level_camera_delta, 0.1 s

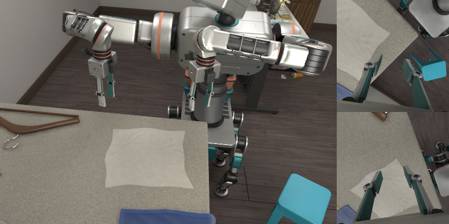R -208 656 897, 0 100 0, 34 0 94, 56. L 151 657 878, 1 100 0, 91 -1 42, 55. Camera 836, 3 63 78, 100 -5 0

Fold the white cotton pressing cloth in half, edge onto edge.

R506535503499454499487 L479535515499482501487
